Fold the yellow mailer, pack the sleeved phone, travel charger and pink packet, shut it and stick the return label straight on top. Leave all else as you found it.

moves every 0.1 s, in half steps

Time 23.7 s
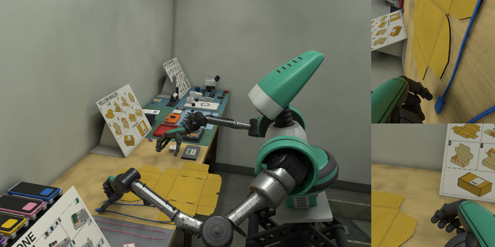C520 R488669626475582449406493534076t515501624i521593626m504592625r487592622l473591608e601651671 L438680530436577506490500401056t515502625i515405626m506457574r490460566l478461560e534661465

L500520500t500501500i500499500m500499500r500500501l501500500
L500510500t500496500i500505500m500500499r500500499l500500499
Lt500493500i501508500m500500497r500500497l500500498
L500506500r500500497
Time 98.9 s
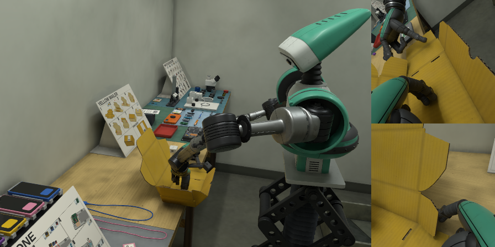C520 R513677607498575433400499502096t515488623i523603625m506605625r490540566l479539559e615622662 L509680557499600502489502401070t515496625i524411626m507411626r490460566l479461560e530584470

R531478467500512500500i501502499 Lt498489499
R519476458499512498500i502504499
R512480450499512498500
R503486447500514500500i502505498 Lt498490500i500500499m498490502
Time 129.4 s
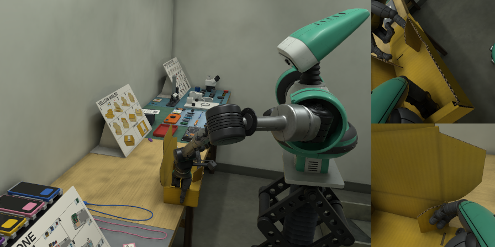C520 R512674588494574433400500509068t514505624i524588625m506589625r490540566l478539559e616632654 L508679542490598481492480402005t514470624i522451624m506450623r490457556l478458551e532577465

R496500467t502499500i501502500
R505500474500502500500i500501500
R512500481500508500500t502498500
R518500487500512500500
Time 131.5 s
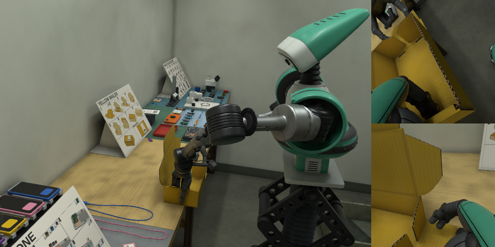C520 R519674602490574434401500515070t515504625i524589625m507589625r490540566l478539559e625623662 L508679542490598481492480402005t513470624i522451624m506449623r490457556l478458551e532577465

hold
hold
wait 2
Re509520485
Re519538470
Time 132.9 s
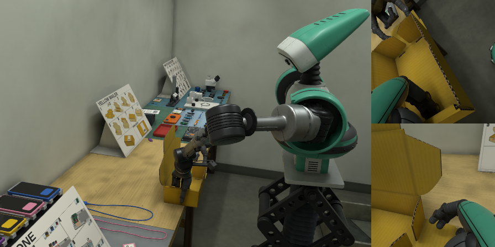C520 R519674604488575436401497515070t515504625i524589625m507589625r490540566l478539559e631633653 L508679542490598481492480402006t513471624i523451624m506449623r490457556l478458551e532577465

R523498538515490521500 Lt500501500i500499500m500499500
R533500534517482525500 Lt500501500i500498500m500498500e504518488
R535502530519478528500 Lt500501500i500497500m500497500
R533502524519478528500e526454527 L499498498t500502500i500497500m500497500e504516488
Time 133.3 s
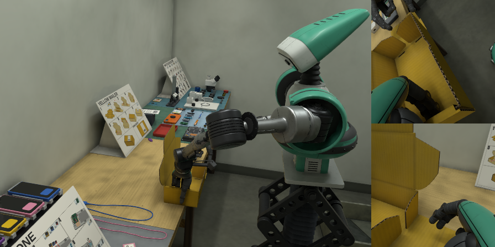C520 R525674611481580444402478502070t515504625i524589625m507589625r490540566l478539559e637624660 L508679542490598481492480402010t513473625i523448624m506447623r490457556l478458551e532579463

R531502521519478528500e527470514 L499492498505502497500t500506500i500490501m500490501r500501502l500501501e507518481
R531502521519478528500e535494492 L499486498510506494500t501510499i501483501m500484501r500504504l501503503e514522473
R531504521519476528500 L500478496516508488500t501513500i501481502m500479502r500501505l501501504
R531502521519476528500 L499468494522510486500t501515500i501478501m500479502r500501504l501501506
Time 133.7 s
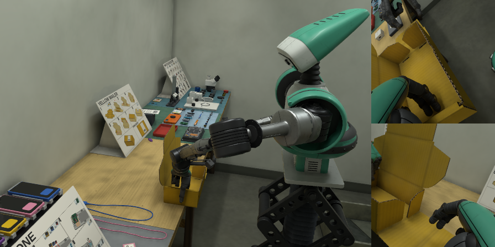C520 R531675616473583451410461483070t515504625i524589625m507589625r490540566l478539559e644621659 L508675542495599489487488402040t514484624i524430625m506428625r490459560l478460554e535583459

R531502521519476528500 L498464492522510486500t501516500i500479500m500480501r500500502l501501505
R531502521519476528500 L497460495519510489500t501513500i500483500m500485500r500500503
R532504522519476528500 L499452498511506491500t501506500r500499503l500501502
R534508521519478528500 L501446502t500501500i500496500r500500503l500500502
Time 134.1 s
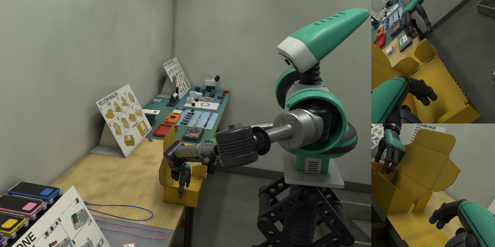C520 R538675620464583458423448463070t515504625i524589625m507589625r490540566l478539559e652628650 L508666541501600500481501402073t515498625i524410626m506410625r490459564l479461558e538586453

R534512521519478528500 L500448512502498499500
R534518517517478527500 L500462523500496500500
R531528509506486529500 L502484546500492500500r500501501
R530538503493494530500 L503502562500490500500
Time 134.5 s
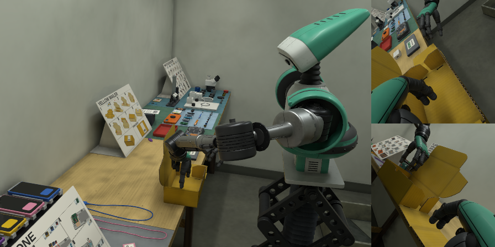C520 R544679623452578459440437451070t515504625i524589625m507589625r490540566l478539559e657633640 L508660548501600501484501401072t515497625i524410625m506410625r490460565l479461560e537582454

R531552497481500530500 L504518563502490499500
R533564492477502531500 L503530555503492501500
R529572487474502530500 L503548531
R519572486477502528500e454542455 L502562511501498502500
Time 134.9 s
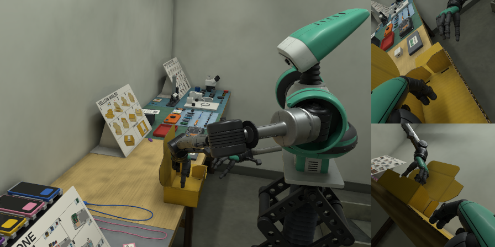C520 R550691621436558449455418464070t515504625i524589625m507589625r490540566l478539559e654643625 L509668557502600501489502401072t515497625i524410625m506410625r490460566l479461560e533585462

R504568488482502520500e441534477 L500568500
R488562491489500513500e434528491 L500564500
R469544495494500509500e434522500 L500548500
R455528499 L502536499
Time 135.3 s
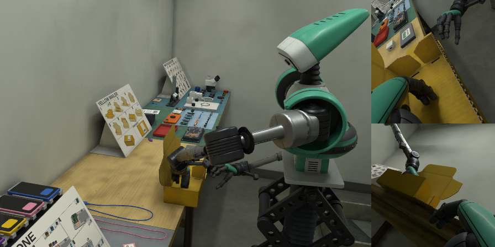C520 R546702619431546445464411471070t515504625i524589625m507589625r490540566l478539559e641649622 L509679557501600502489502401072t515497625i524410625m506410625r490460566l479461560e532591465

R448510504 L502528499
R449500505 L502526499
R465498505 L501526497
Lt500498500m500498501
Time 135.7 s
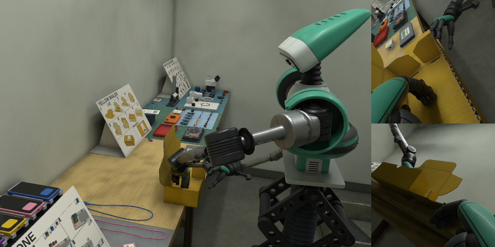C520 R538702620431547445464412471070t515504625i524589625m507589625r490540566l478539559e632651623 L509680558500600502489502401073t515499624i524410625m506412624r490460566l479461560e532593466

Rm499500500 Lt500497500m500497501
Lt500496500m500496501
Li500499500
R496488500t500501500 Lt499495501m499495502
R495464503499498498500t500509500i499496500m500495500r500501499
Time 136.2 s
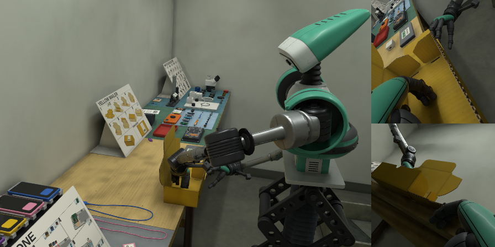C520 R538701620431547445464412471069t515505625i524589625m507589625r490540566l478539559e633651623 L509680558500600502489502401073t516499624i524410625m507412625r490460566l479461560e532593466

R493442504501496497500t501522499i499489500m500489499r500500497l501500498 Lt499494501m499494502
R492430502504494495500t502535495i499482499m499483497 Li500499500
R488428500506490491500t499495500i501500500m499502500r500500501l500500501e538480528 Lt499494500
R485430498507488489500i501506500e527476540 Lt499493500m499493502
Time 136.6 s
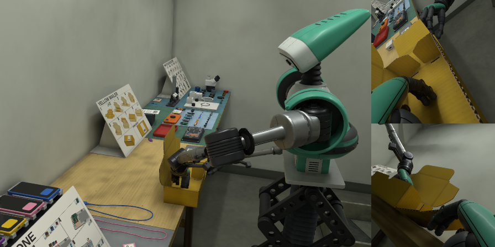C520 R537687620436552443462414465041t516523624i524579625m506579624r490540565l479539559e641648626 L509680558500600502489502401073t515498624i524409625m506411625r490460566l479461560e532593466

R479436492511482487500m500513502
R474440488515476486500m500508501 Lm499493502
R469444484517472485500 Lt499493501
R464450480517470485500 Lt499492501m499492502
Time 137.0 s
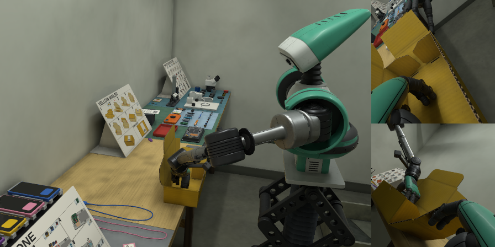C520 R533675617451563440461423450063t515508625i524585625m506588626r490540566l478539560e640643637 L509680557500600502489502401073t515498624i524409625m506411625r490460566l479461560e532593466

R463454474518468487500 Li500501500
R461456470517466490500m500501500
R460462466515466491500m501500500
R463470462512466493500m501500499 Lt499492501m499492502
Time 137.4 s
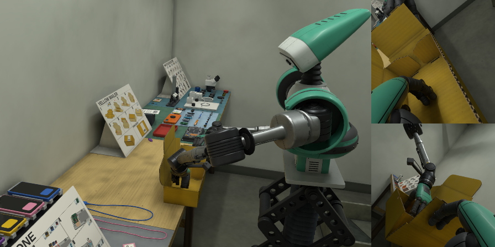C520 R527668611469572438468431435064t515508625i524585625m506588626r490540566l478539560e627639646 L509680557500600502489502401072t515498624i524410625m506411625r490460566l479461560e532593466

R466478460510468494500m500499499 Lm499491502
R471482457508470498500 Lt498491501
R475486452503476498500m500499500e443496499 L502526496
R478490448502484499500
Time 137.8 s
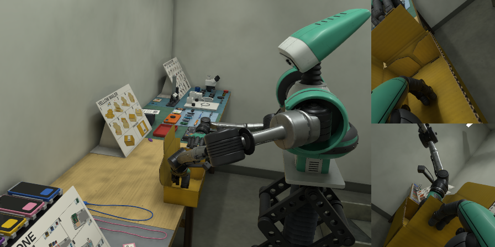C520 R522664601485576437482436426062t515508625i524584625m507586625r490540566l478539560e613638647 L509680557500600502489502401072t515497625i524410625m506410625r490460566l479461560e532592466

R479492447500490500500
R483496449500492500500i499502500m500499500 Lt498492500m500491502
R485502453504494500500i500504500
R486508457514498496500i500505500
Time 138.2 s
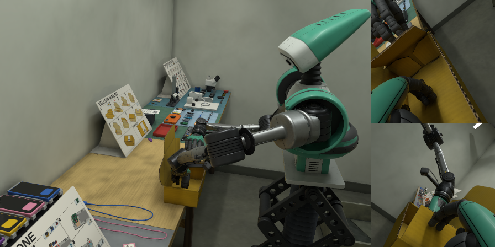C520 R519663591488578439486437423062t514508625i524584625m507585625r490540566l478539560e608639645 L509680557500600502490502401072t515497625i524410625m506410625r490460566l479461560e532592466

R488514461523500495500 Lm500490502
R490520464527500495500m499501501
R490518473523500495500i500499500
R492512486 Lt498492500
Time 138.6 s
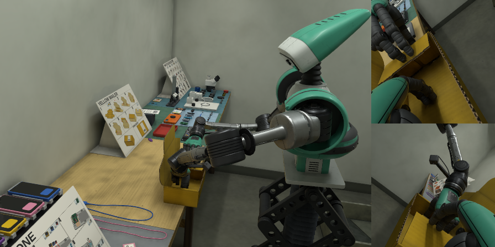C520 R518666585491587452484451414065t515506624i524586625m506585625r490540566l478539560e604638645 L509680557500600503490503401072t515496625i524410625m506410626r490460566l479461560e532593465

Lm499491501
Rt501507500i500498500m500497500r500500499l501500499
Rt501509500i500497500m500496499r500500497l501500497
R496504500500500500500
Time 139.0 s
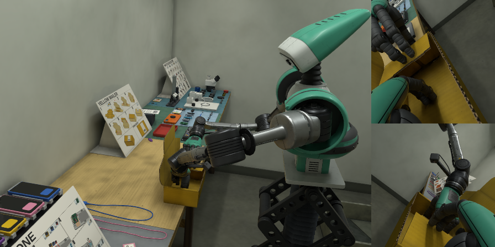C520 R518666585491588453484452414063t515506624i524584625m506585625r490540565l479539559e604638645 L509680557500600503490503401072t515497624i524410625m506410625r490460566l479461560e532593465

R496506500506498499500r500500497 Lt499492500
R494506499514498496500
R493508497518498496500r500501499
R494508499518500496500 Lm500490501
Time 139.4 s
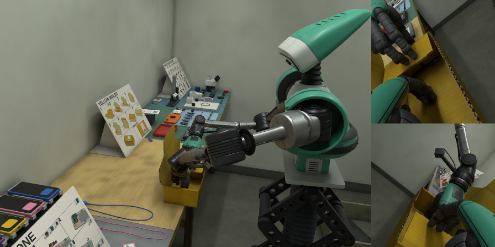C520 R518667585493592462484461409059t516508624i524583625m506583625r490540563l479539557e602637646 L509680557500600503490503401072t515497624i524410625m506410625r490460566l479461560e532593465

R494508499518500496500
R496508500518500496500t500508500i500497500m500496500
R496510500518500496500 Lm500491501
R496512500518500496500t499508500i500497500m500496500
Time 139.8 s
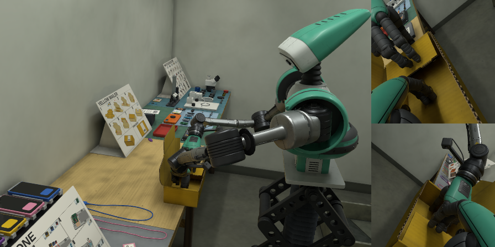C520 R518668585495597474483474405054t516512625i524580625m506581625r490541562l479539557e599635647 L509680557500600502490502401072t515496624i524410625m506409625r490460566l479461560e532593465

R497512499518500496500t499508499i500497500m500495500
R497512499518500496500t500509499i500496500m500494500
R496512500518500496500t500510499i500495500m500494500
R496512500518500496500t500511499i499495499m500493499r500500499l500501499
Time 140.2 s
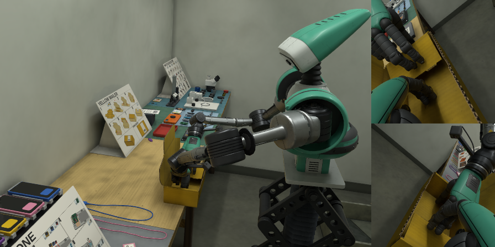C520 R518670586498599488482488402045t516516624i524576625m506577625r490541562l479539557e597633647 L509680557500600502490502401072t515496624i524410625m506409625r490460566l479461560e532593465

R497512499520500497500t500513499i499495499m500493499
R496512500518500496500i500496500m500493499 Lt499493501
R496512500514500496500t500512498i500496500m500494499
R496510500508500498500t500513498i500496500m500493499
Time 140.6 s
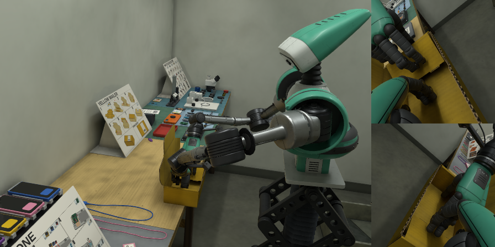C520 R518671586500600500482500402037t516520624i523572625m506573625r490541562l479540556e593632647 L509680557500600502490502401072t515497624i524410625m506409625r490460566l479461560e532593466

R497510502t501515497i500495499m500493499r500500499l500500499 L502526499
R497508502t501515497i500494499m500493499
R498508504t501517497i500495499m500493499
R497508502t501517496i499495499m500493498 Lm500492502
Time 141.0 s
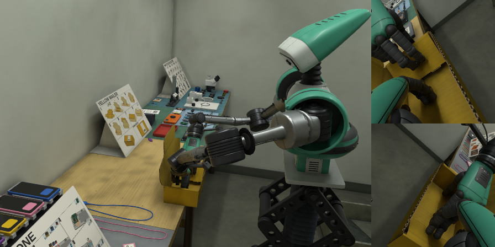C520 R518672587499600501482500402028t516524623i523567624m506569624r490541561l478540555e594632647 L509680557500600502490502401072t515497625i524410625m506409625r490460566l479461560e532592466

R497508502t501518496i499495499m500493498r500501499
Rt501519496i499494499m500492498l500500499
R498506501t501519495 Lt498492500
Rt501520495i500494499m499493498
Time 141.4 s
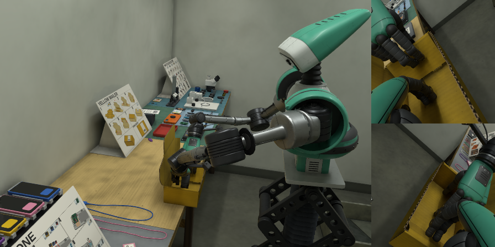C520 R518672588499600501482501402020t516528623i523563624m506564624r490542560l478540554e594632647 L509680557500600502490502401072t515497625i524410625m506410625r490460566l479461560e532593466

R497506499t501521494i500493498m499493498r500500499
Rt502521494i500493498m499492498
R497506499t502523493i499492498m500492498l501501499
Rt502523492
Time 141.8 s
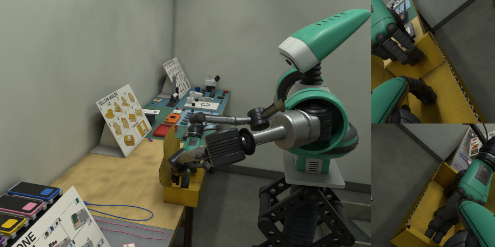C520 R518672589499600501482501402014t516531623i523560623m506560623r490542559l478540554e594631648 L509680557500600503490503401072t515497624i524410625m506410625r490460566l479461560e532593465

R496504498t502525491i499492498m500492497r499501499 Lm499491501
R496504498t502525490i499491497m500492497l500500499
R496504498t502526490
R497504499i499490496m500491496r500500499
Rt502527488m499490495
R497504499t503528488i498489496m499489495r500500499 Lt498492500
R497502502t503529488
Rt503529487i498488495m499488494l500501499
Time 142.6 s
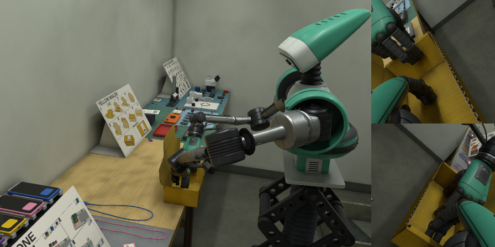C520 R518672589499600500482500402012t516533623i523560624m506560624r490542558l478541552e595631648 L509680557500600502490502401072t515497624i524410625m506409625r490460566l479461560e532593465

Rt503530486i498487495m499487494r500501499
hold
Rt504531485i498486494m500486493r500501499
Lm500493502
hold
R497502502
Lt498492501
